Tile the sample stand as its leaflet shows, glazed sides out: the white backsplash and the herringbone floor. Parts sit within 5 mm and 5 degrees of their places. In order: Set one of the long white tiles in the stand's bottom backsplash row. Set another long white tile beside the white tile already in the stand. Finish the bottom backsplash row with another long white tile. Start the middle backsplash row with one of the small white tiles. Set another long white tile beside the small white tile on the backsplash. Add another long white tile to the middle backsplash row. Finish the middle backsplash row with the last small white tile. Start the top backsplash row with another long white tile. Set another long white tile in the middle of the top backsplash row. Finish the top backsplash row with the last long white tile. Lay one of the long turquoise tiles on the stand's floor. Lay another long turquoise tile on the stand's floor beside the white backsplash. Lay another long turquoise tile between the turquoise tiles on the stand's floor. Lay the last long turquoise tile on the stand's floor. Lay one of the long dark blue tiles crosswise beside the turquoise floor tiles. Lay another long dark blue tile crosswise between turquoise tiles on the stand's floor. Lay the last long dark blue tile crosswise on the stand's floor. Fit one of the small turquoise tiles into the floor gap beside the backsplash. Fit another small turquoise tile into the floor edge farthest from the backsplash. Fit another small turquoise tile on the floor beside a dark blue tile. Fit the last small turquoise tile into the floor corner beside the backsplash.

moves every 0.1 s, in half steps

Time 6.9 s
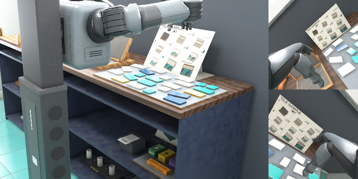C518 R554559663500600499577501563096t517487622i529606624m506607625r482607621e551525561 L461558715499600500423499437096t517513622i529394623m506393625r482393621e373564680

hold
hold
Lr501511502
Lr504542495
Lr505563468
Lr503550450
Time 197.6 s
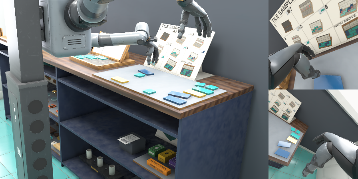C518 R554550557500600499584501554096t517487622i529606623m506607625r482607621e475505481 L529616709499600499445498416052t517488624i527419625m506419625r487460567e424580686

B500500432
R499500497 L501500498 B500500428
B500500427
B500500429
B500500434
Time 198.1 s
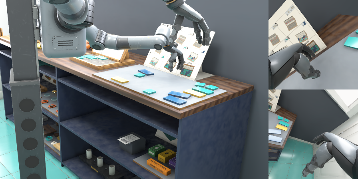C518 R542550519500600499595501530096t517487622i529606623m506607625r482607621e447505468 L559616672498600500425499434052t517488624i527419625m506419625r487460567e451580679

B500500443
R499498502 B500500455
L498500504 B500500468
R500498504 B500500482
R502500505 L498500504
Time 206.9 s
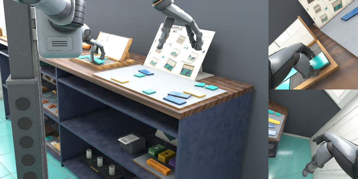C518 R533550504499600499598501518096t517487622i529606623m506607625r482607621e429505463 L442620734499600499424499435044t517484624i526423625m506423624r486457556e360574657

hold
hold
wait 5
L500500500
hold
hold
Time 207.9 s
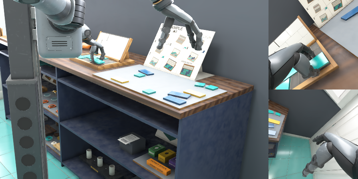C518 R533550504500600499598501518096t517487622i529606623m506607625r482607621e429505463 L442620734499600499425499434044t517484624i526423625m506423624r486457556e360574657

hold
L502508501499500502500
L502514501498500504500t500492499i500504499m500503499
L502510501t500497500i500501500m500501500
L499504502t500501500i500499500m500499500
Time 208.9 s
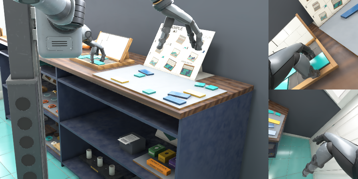C518 R533550504500600499598501518096t517487622i529606623m506607625r482607621e429505463 L442622734497600499425497434051t516487624i527420625m506419624r487458560e360575657

Lr500502506
Lr500501505
hold
Lr500500502
hold
L501498498
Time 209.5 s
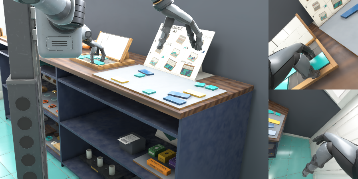C518 R533550504500600499598501518096t517487622i529606623m506607625r482607621e429505463 L442622734497600499425497434052t516488624i527419625m506419624r487460566e360575657

L503480497
L511464494t500501500i500499500m500499500
L542466481500502500500
L575476466500504500500i500499500
L592488455500506500500
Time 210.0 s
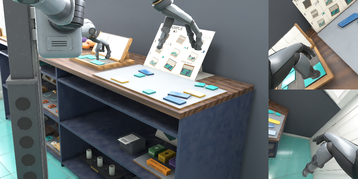C518 R533550503500600499598500518096t517487622i529606623m506607625r482607621e429505463 L451616730497600499424497435053t516488624i527419625m506418624r487460566e363576661

L597498453500506500500
L597502453501508498500
L597502453501508498500
L596502451499508497500
L598502451499508497500
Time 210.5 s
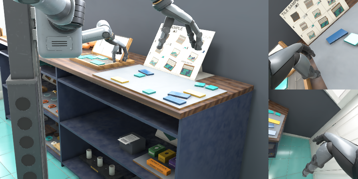C518 R533550504500600499598501518096t517487622i529606623m506607625r482607621e429505463 L480616715498600499419498441053t516488624i527418625m506418624r487460566e377584670

L595504452500508500500
L597502453500508500500
L597502453499508497500
L594502454499508497500
L592506454501508498500
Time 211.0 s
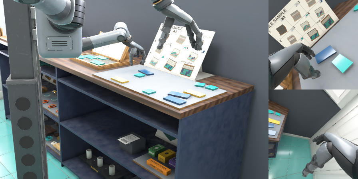C518 R533550504500600499598501518096t517487622i529606623m506607625r482607621e429505463 L506617703499600499415498447053t516488624i527418625m506418624r487460566e397590678

L587510456501506498500
L563518467
L538522481
L516518492
hold
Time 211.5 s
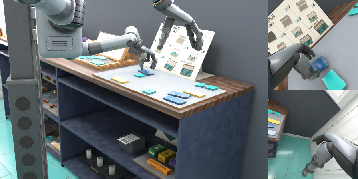C518 R533550503500600499598501518096t517487622i529606623m506607625r482607621e429505463 L519621697499600500414499449053t516488624i527418625m506418624r487460566e411593679

L497502501
hold
hold
hold
hold
L499514502499502502500
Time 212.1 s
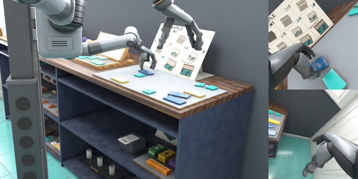C518 R533550504500600499598501518096t517487622i529606623m506607625r482607621e429505463 L519622697499600500414499449053t516488624i527418625m506418624r487460566e410593678

L501526503
L501528503
L500526500
L498516499
hold
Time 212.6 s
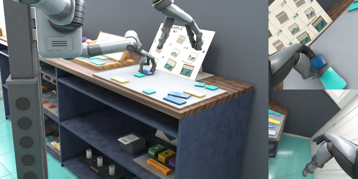C518 R533550503500600499598501518096t517487622i529606623m506607625r482607621e429505463 L519627697499600500413499450054t516488624i527418625m506418624r487460566e410594677

hold
Lt500497500i500503500m500502500
Lt500491500i499508500m500508500
Lt500488500i499512500m500512500
Lt501488500i499512500m500511500
Lt501498500i500499500m500499500
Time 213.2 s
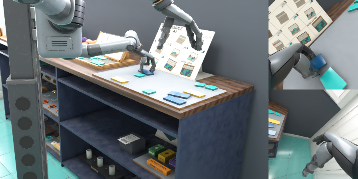C518 R533550503500600499598501518096t517487622i529606623m506607625r482607621e429505463 L519627697499600500413499450044t516485624i526425625m506425625r487460566e410594677

Lt501493499i500499499m500500499r500499498
Lt501488498i500501499m500501499r500500497
L500506500t501489498m500503499r500500497
Lt501489498i500506499m500507498r500500497
Lr500500497
hold
Lm500506499r500500497
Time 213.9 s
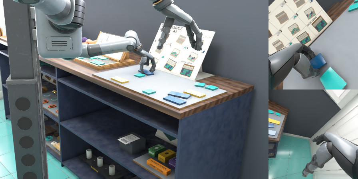C518 R533550503500600499598501518096t517487622i529606623m506607625r482607621e429505463 L519627697499600500413499450044t517483623i526423624m506424624r487460561e410594677

L498494499
L497476501
L486458514500496500500r500499498
L461450532500490500500
L438456546500482500500
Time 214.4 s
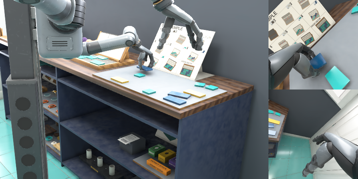C518 R534550504499600499598501518096t517487622i529606623m506607625r482607621e429505463 L516621699499600499415498448044t517483623i526423624m506423624r487459558e407593679

L428470555502474501500r500499499
L427482557502466501500
L430488556503464499500
L432490554504464502500e462496487
L433490553504464502500e468494489
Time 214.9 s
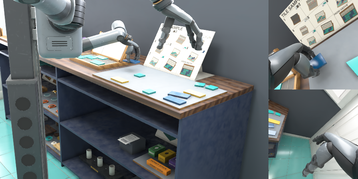C518 R533550504500600499598501518096t517487622i529606623m506607625r482607621e429505463 L495615715499600501435500424044t517483623i526423624m506424624r487458557e396592675

L434492555502464501500
L433494557502464501500
L435494558502464501500
L437496559504466502500
L436496560504466502500
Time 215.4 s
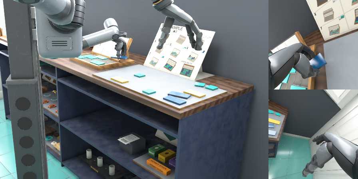C518 R533550504500600499598501518096t517487622i529606623m506607625r482607621e429505463 L477613731498600502464502407044t517483623i526423624m506424624r487458557e390591672

L438496561503464499500
L440498562502464501500e497498503
L440500562502464501500e500496506
L439500564504464502500t500489499r500499500e503498508
L441502565504466502500e507498509
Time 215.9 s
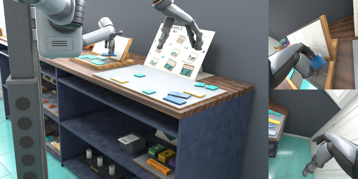C518 R533550504500600499598501518096t517487622i529606623m506607625r482607621e429505463 L462612746498600503494503400044t517483623i526423624m506424624r487458557e390591672

L443502565502466501500e510498513
L444500563503464499500e514496514
L444500563503464499500e515496517
L441502565502464501500e517494522
L444502563504466502500e518492525
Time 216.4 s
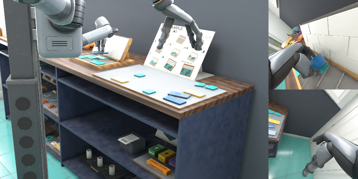C518 R533550504500600499598501518096t517487622i529606623m506607625r482607621e429505463 L445613766497600504530505405044t516483624i526423624m506423624r486457557e394590676

L441502565504464502500e519488527
L443502565502464501500
L443502565502466501500
L440504568504468500500
L440510568504476500500
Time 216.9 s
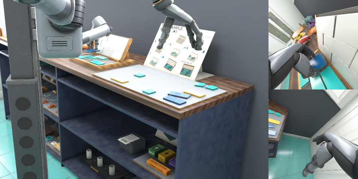C518 R533550504500600499598501518096t517487622i529606623m506607625r482607621e429505463 L430614782495600505557507418044t516483624i526423624m506423624r486457557e400586685

L449518557502484501500
L469528535
L485526515502498501500
L496514505
hold
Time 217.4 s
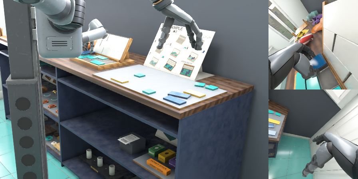C518 R533550504500600499598501518096t517487622i529606623m506607625r482607621e429505463 L420620793495600505565508425044t516483624i526423624m506423624r486457557e403583689

hold
L500500500
hold
hold
hold
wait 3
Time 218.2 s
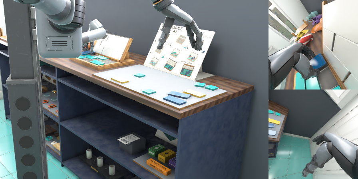C518 R533550504500600499598501518096t517487622i529606623m506607625r482607621e429505463 L421620793494600506565508424044t516483624i526423624m506423624r486457557e403583689

hold
L497504497497500501500
L496508494495500502500
L496508494
L499506497t501491499i500504500m500505499
Lt500497500i500501500m500502500
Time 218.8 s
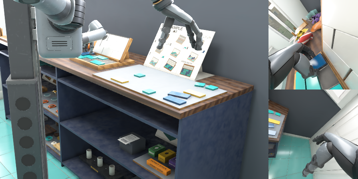C518 R533550504500600499598501518096t517487622i529606623m506607625r482607621e429505463 L420621792493600503565507424044t516483624i526423624m506423624r486457557e403583688

Lt500501500i500499500m500499500
Lt500501500i500499500m500499500
Lt500502500i500498500m500498500
Lt500502500i500497500m500498500
L500500500t500503500i500498500m500497500r500502504
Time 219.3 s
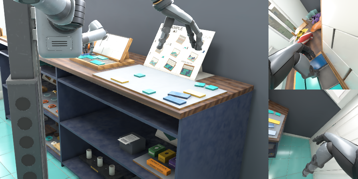C518 R533550504500600499598501518096t517487622i529606623m506607625r482607621e429505463 L420622792493600503565507424049t516486624i527421624m506421625r486457557e403583688

Lt501502500m500498500r500501505
Lt501501500r500501505
Lt501500500r500501505
Lr500501504
Lr500501504
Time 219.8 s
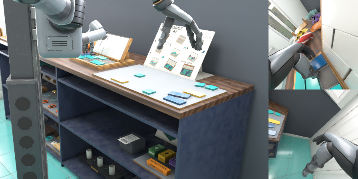C518 R533550504500600499598501518096t517487622i529606623m506607625r482607621e429505463 L420622792493600503565507424052t517488624i527420624m506419625r487459565e403583688

hold
L500496500
L502480496500502500500
L506464492500506500500t500499500e485496500
L515466480500516500500m500501500e472502489
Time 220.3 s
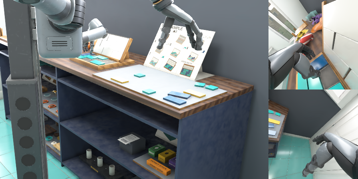C518 R533550504500600499598501518096t517487622i529606623m506607625r482607621e429505463 L421618791494600503563507423051t517487624i527420624m506419625r487460567e401583688

L520476472503528499500e464508477
L518488471503536499500
L517494475501538498500
L516496476501538498500
L516496476503538499500
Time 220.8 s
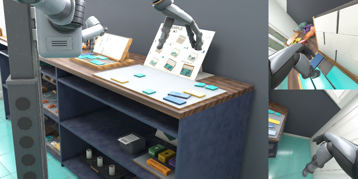C518 R533550504500600499598501518096t517487622i529606623m506607625r482607621e429505463 L426614784496600507536508407050t517487624i527420624m506420625r487460567e391585681

L517498475502536501500
L518498473500536500500
L518498473501538498500
L518498473501538498500
L520498472501538498500
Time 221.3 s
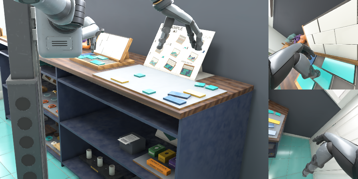C518 R533550504500600499598501518096t517487622i529606623m506607625r482607621e429505463 L431614777499600509501509400050t517487624i527420624m506420625r487460567e382585674

L520498472501536498500e464488483
L521500470501536498500e464486483
L522498468503538499500
L524498467503538497500
L526498463502538496500
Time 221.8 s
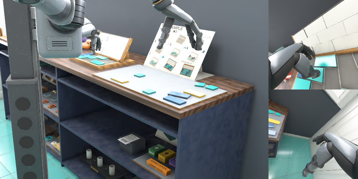C518 R533550504500600499598501518096t517487622i529606623m506607625r482607621e429505463 L437613768503599510467511406050t517487624i527420624m506420625r487460567e373582670

L527498461501536498500
L528498458503536499500
L532498453503538499500
L536498448501538498500
L544500440503536497500
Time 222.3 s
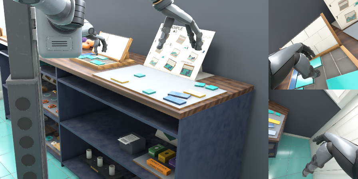C518 R533550504500600499598501518096t517487622i529606623m506607625r482607621e429505463 L446613756508599510436513424050t517487624i527420624m506420625r487460567e366577667

L547504437503530497500
L539514447501520498500
L524522467
L511518485
L503508497500500500500
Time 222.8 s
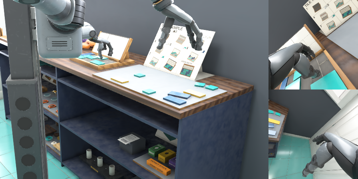C518 R533550503500600499598501518096t517487622i529606623m506607625r482607621e429505463 L454616744511599510425515435050t517487624i527420624m506420625r487460567e365578663

hold
L500502500
hold
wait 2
L497506501
L498512499
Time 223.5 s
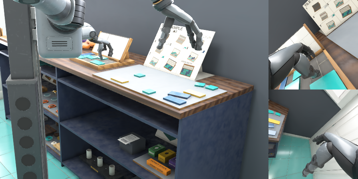C518 R533550504500600499598501518096t517487622i529606623m506607625r482607621e429505463 L454617744511599510425515435050t517487624i527420624m506420625r487460567e365578663

L500514500
L500514500498500499500
L498508499
L495502496
L495500496
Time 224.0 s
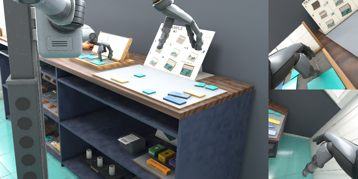C518 R533550504500600499598501518096t517487622i529606623m506607625r482607621e429505463 L454620744511599509426515435050t517487624i527420624m506420625r487460567e365579662

L495500496
L495500496
L493500495
L493500495
L495500496
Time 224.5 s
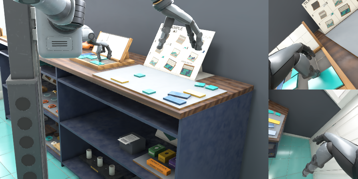C518 R533550504500600499598501518096t517487622i529606623m506607625r482607621e429505463 L452620743511599509426515435050t517487624i527420624m506420625r487460567e364578661

hold
hold
hold
L502480496
L506462485t500502500i500498500m500498500
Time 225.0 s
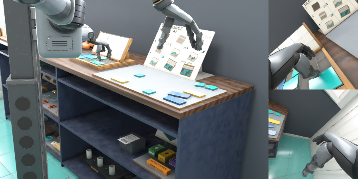C518 R533550504500600499598501518096t517487622i529606623m506607625r482607621e429505463 L452617742511599509425515435050t517487624i527420624m506420625r487460567e364578661

L526464459498496504500
L548478431496490505500
L562490417496486505500
L569498411494484504500
L568502413493482506500
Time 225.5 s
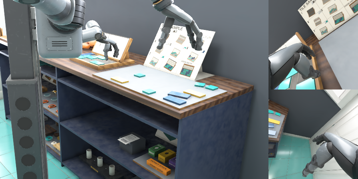C518 R533550503500600499598501518096t517487622i529606623m506607625r482607621e429505463 L466613722507600507433509426054t517488624i527418624m506418625r487460567e369585657

L566504412493482506500
L566504412493484506500e555538503
L566504412493484506500e562536508
L569502411493484506500e572538508
L566502412493486506500
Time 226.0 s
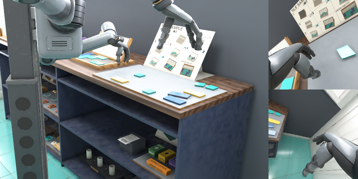C518 R533550504500600499598501518096t517487622i529606623m506607625r482607621e429505463 L483614700501600502445503417054t517488624i527418624m506418625r487460567e386596657

L565504414494490504500
L566504412497492503500
L566504412
L567504411
L564504412e571514486
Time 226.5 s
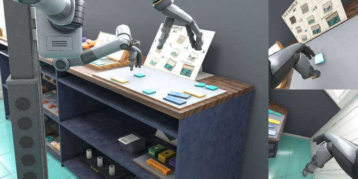C518 R533550504500600499598501518096t517487622i529606623m506607625r482607621e429505463 L503615673499600501450500413054t517488624i527418624m506418625r487460567e407603654

L563502414e571510484
L564502412
L565504410
L565504410
L566504412
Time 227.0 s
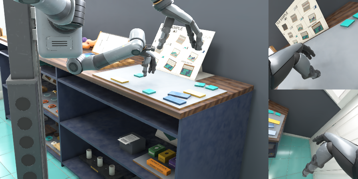C518 R533550504500600499598501518096t517487622i529606623m506607625r482607621e429505463 L520616649499600501450500414054t517488624i527418624m506418625r487460567e427605647

L566502412
L564502412e570488462
L564504412e568482461
L564504412e570476470
L564502412e578468489
